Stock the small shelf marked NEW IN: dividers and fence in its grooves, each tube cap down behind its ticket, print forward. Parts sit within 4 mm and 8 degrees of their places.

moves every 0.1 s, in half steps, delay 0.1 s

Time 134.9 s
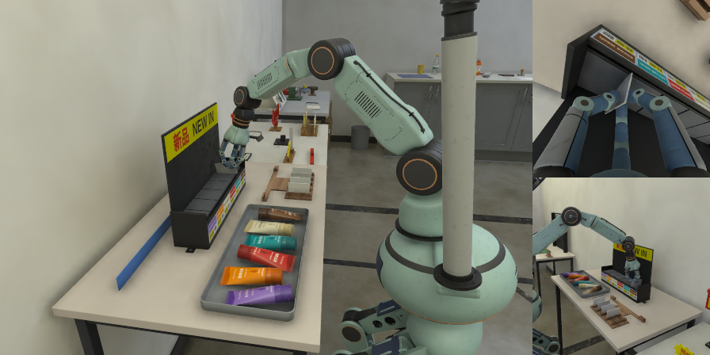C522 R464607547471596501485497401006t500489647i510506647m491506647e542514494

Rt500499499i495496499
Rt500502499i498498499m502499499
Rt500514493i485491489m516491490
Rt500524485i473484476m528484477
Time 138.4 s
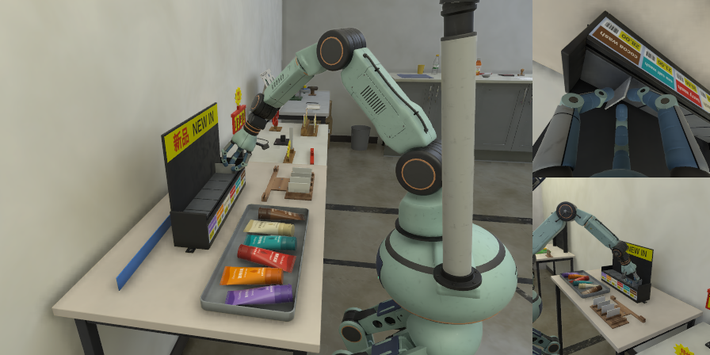C522 R466606547449586506487499401022t500480647i516510646m485510646e550506491

R573460519500502496500t500501500m499500501
R588490528499502492500
R592506533497500488500
R593512535498500484500
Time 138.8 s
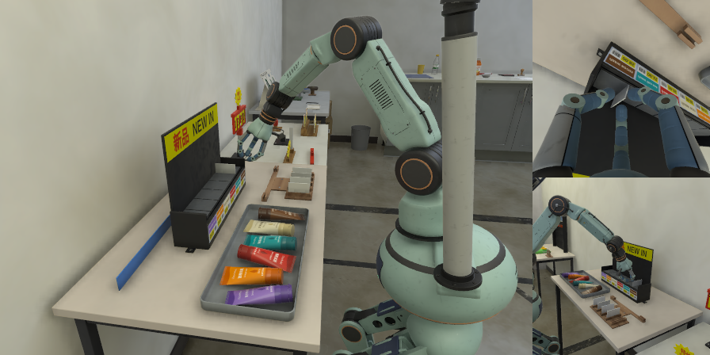C522 R485601553454588506486499401022t500481647i516510646m484510647e558500490

R594512532498502479500
R594510532497502477500
R592510533496502476500
R594510534496502474500
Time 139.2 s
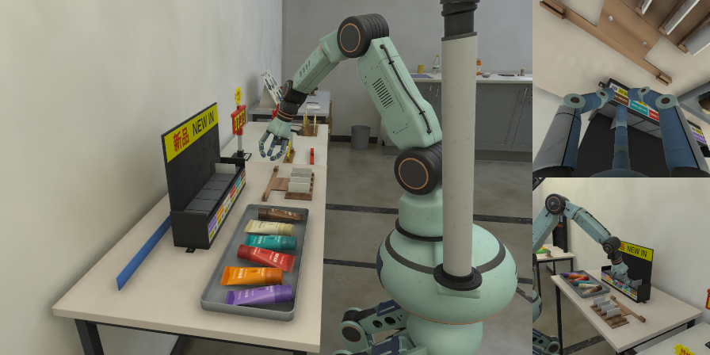C522 R506604560468595504484499401022t500481647i516510646m484510647e562500493

R592510533496502476500
R592512533497502477500
R592514533499502481500
R589518532498502486500
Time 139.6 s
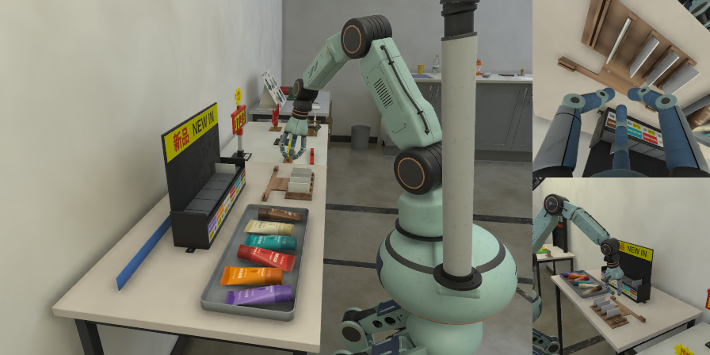C522 R524606566482598503483500401022t500481647i516510646m484510647e565500496

R574532527498502490500
R552550522500500494500
R527564513500500496500
R507564506
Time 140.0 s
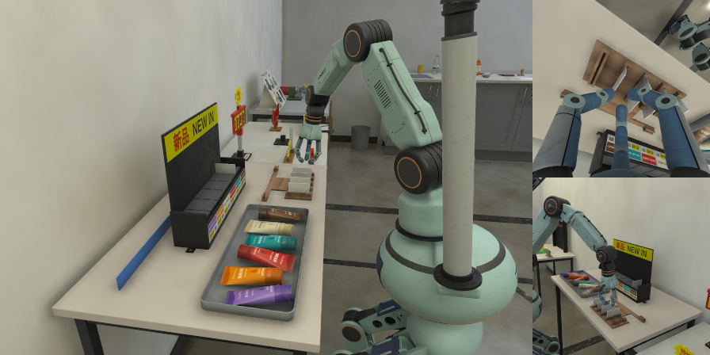C522 R539616572489599502482500402022t500481647i516510646m484510647e567504504

R498552501
R496538500
R498520501
R498508501
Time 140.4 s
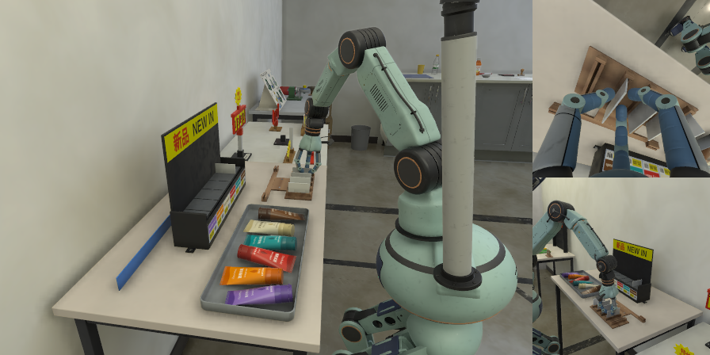C522 R538625573489599502482500402022t500481647i516510646m484510647e565508508

R500502500
hold
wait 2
Rt500505500i497497500m505497500
hold
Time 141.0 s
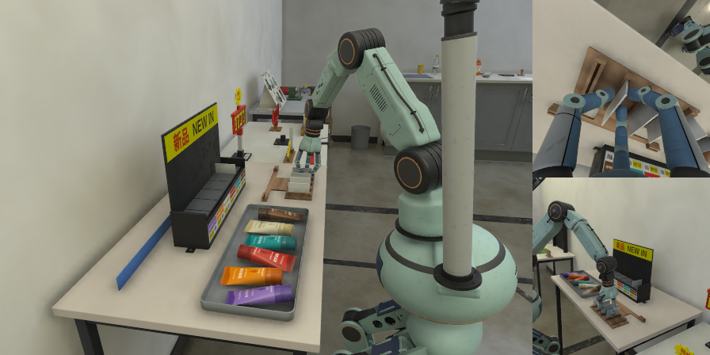C522 R538625573489599502482500402020t500482647i516510646m485509647e565508508

Rt500505500i496497500m505497500
Rt500505500i496498500m505497499
Rt500505500i496498500m505497499
Rt500505500i496498500m505497500
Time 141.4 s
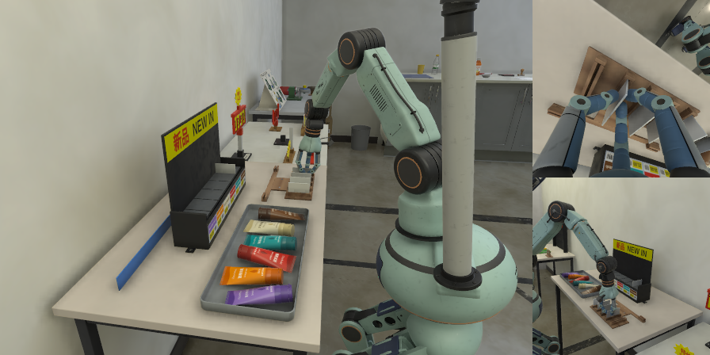C522 R538625573489599502482500402007t500489647i511506647m491506647e565508508

Rt500501500i496498500m500499500
Ri495497500
Rt500500499i495497499m499500499
Rt500502499m502499499
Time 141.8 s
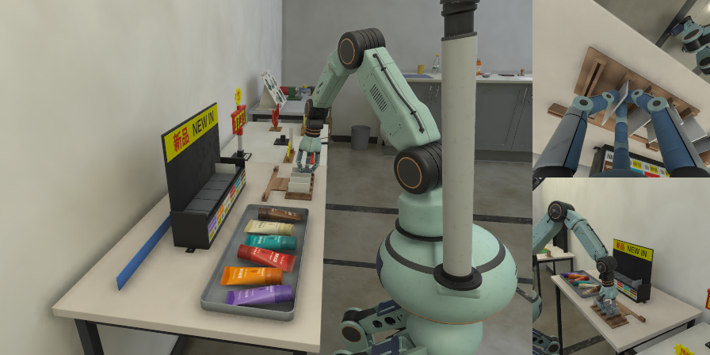C522 R538625573489599502482500402005t500488647i508505648m490506647e565508508

Rt500514493i485491489m516491490
Rt500525485i473484477m528484478
Rt500531478i466480465m534480467
hold
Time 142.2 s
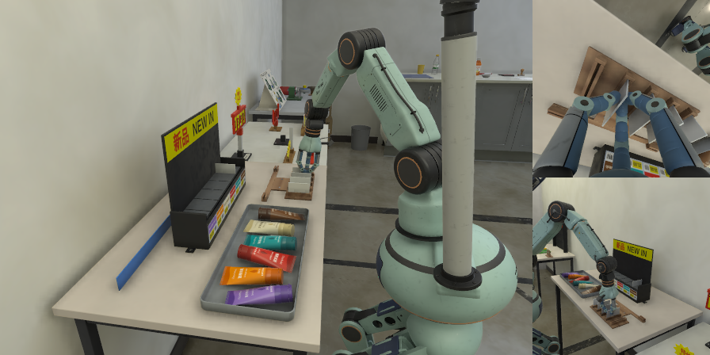C522 R538625573489599502482500402000t500491646i505504646m494504645e565508508

R500490500t500528479i468480467
R500476500
R495454498
R489432494
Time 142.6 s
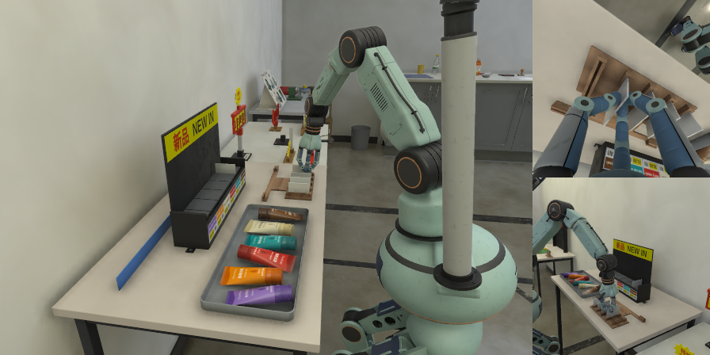C522 R538620572489599502482500402000t500492645i505505645m495505645e566506505

R477418486
R461414475
R442426464
R427446455
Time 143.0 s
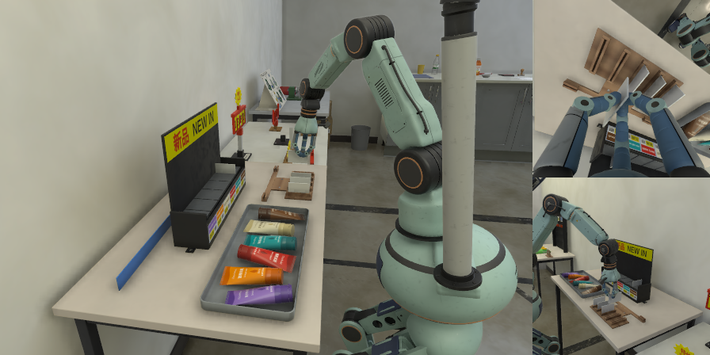C522 R530602567489599502482500402000t500492645i505505645m495505645e566499496

R416466449
R410482446
R410490445
R412492444
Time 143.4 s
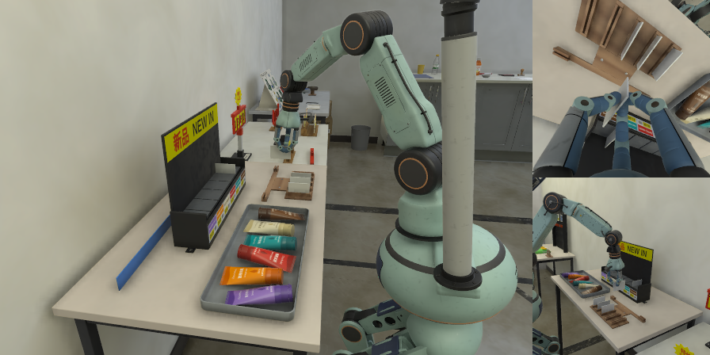C522 R511597555490599502482501402000t500492645i505505645m495505645e562498489

R412492444
R409492443
R409492443
R410492445
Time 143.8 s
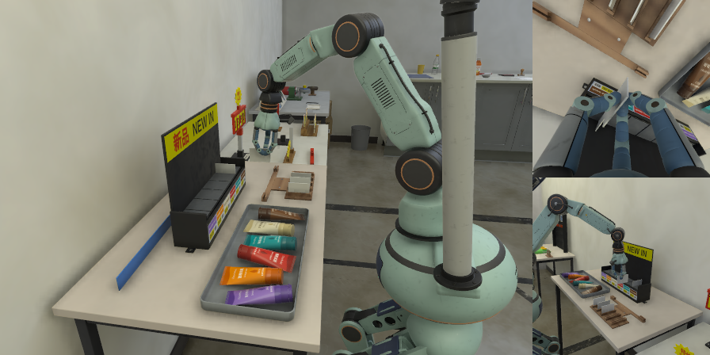C522 R491595543490599502482501402000t500492645i505505645m495505645e555500486

R410494445
R408494445499500503500
R414502454
R422516468
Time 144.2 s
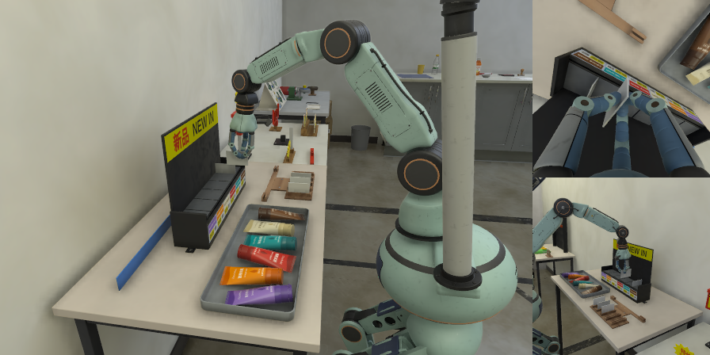C522 R472594531490599502482500402000t500492645i505505645m495505645e546505484

R438526481
R458526494
R478518498
R490508502
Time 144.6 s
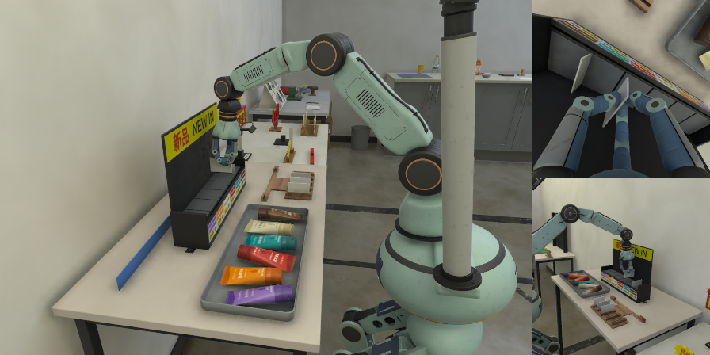C522 R462599528490599502482500402000t500492645i505505645m495505645e539511485

R496502502
hold
hold
hold
R498510501
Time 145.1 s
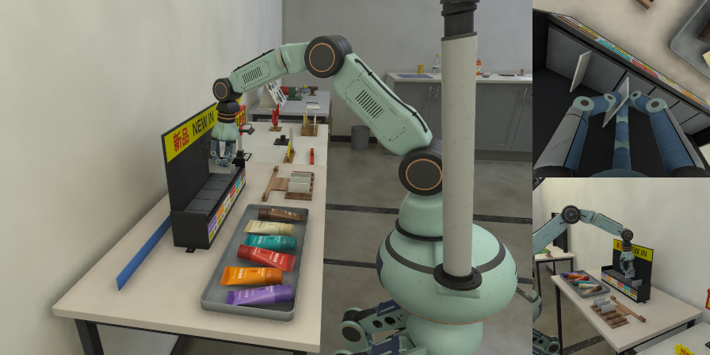C522 R461600529489599502482500402000t500492645i505505645m495505645e539511485

R498520501
R497526503
R497526503501500502500
R496524502
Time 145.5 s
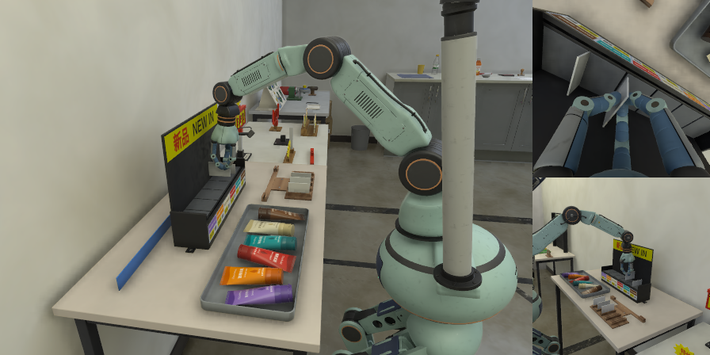C522 R461604529489599502482500402000t500492645i505505645m495505645e538513486

R498520501
R500518500
R500518500
R500522500
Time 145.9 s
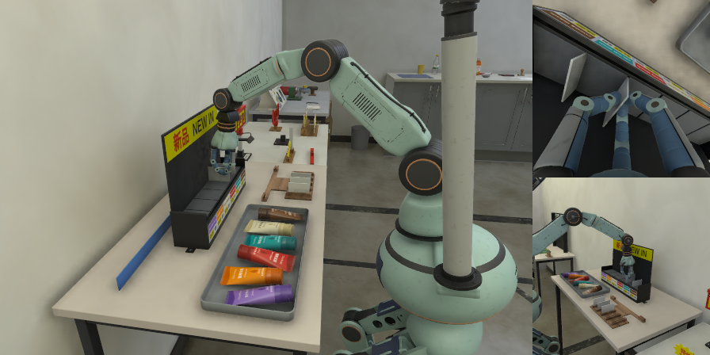C522 R460608529488599502482500402000t500492645i505505645m495505645e536515487

R500522500
R500514500
hold
hold
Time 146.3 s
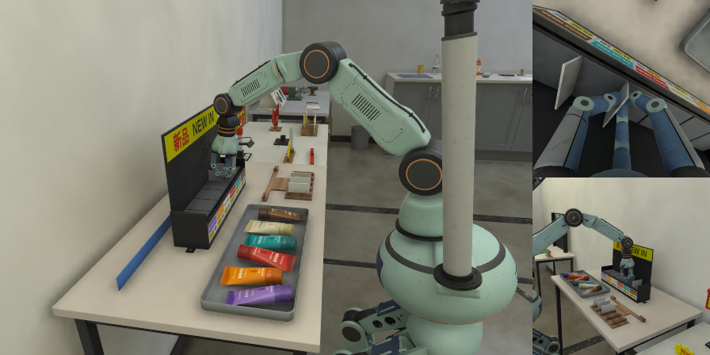C522 R460611529488599502482500402000t500492645i505505645m495505645e536515487

R500504500t500515491i482488486m518488486
Rt500500501i499500500m501500500
Rt500498500i502501500m498501500
R500504500t500497500i503502500m497502500
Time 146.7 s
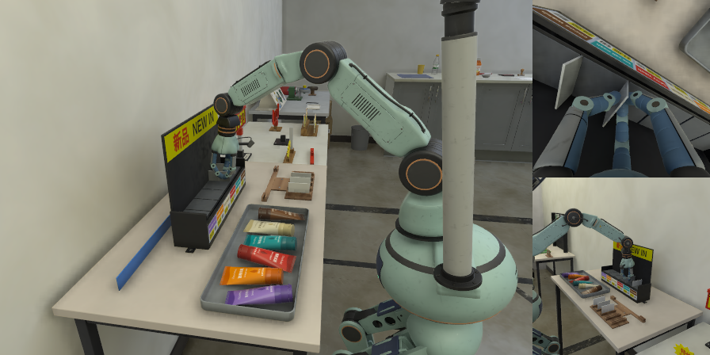C522 R460611529488599502482500402002t500490646i506506646m493506646e536515487

Rt500491499i508504500m493503500
R500500500t500490500i508503501m492503501
R504486498t500493500i507502500m493502501
R511468500t500498501i504501501
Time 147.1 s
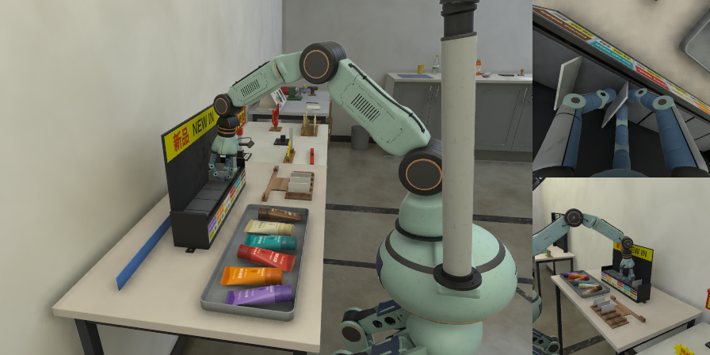C522 R461611529488599502482500402019t500480646i514509646m486509646e536515487

R528450506
R550442512m499501500
R572462522i501500500
R589490532m499500500
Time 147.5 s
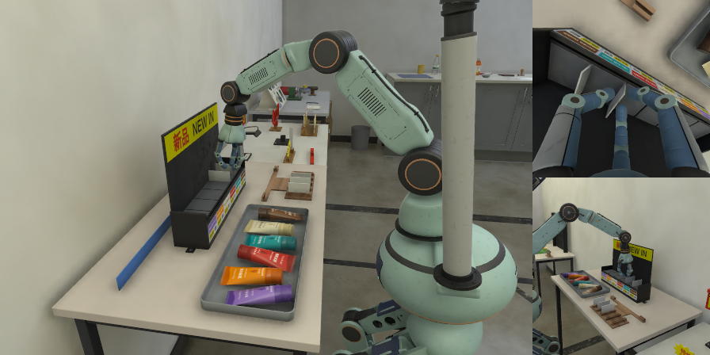C522 R471601532488599502482500402021t500481647i516510647m484510646e545506485

R596506538
R597510540499500498500
R596510538
R596510538
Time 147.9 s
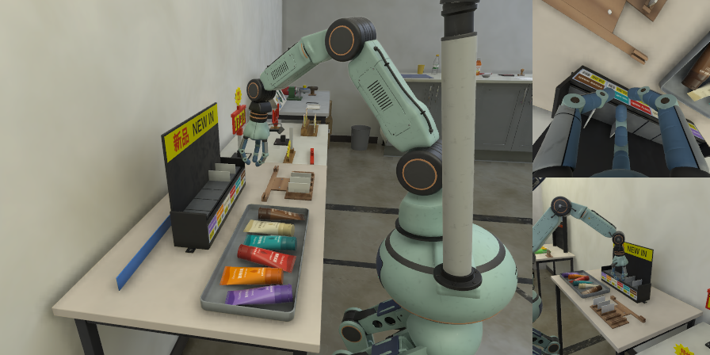C522 R492603540488599502482500402022t500481647i517510647m483509646e554500486

R596510538
R596512538501500497500
R596510538
R596510538
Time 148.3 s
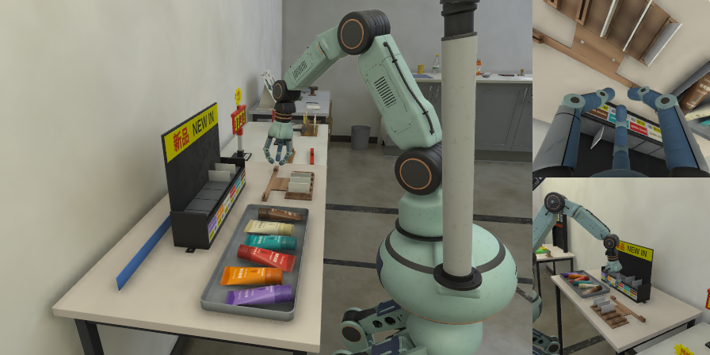C522 R511605548488599502482500402022t500481647i517510647m483509646e560497487

R594512539499500498500
R592516538
R577532533501500497500
R558548525
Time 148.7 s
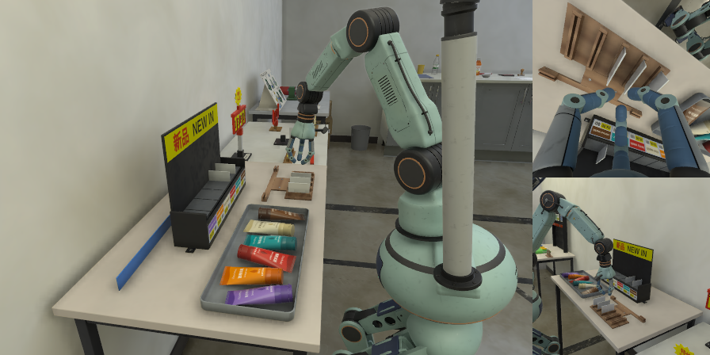C522 R532609557489599502482500402022t500481647i517510647m483509646e567496492

R532562515
R509566507
R499554503
R496538502
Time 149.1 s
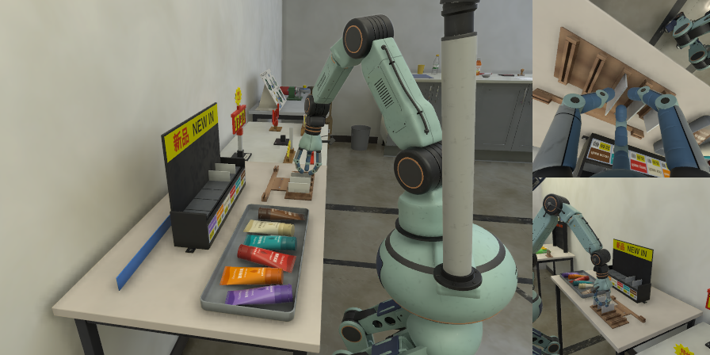C522 R536621559489599502482500402022t500481647i517510647m483509646e566500497

R497522499
hold
R500502500
hold
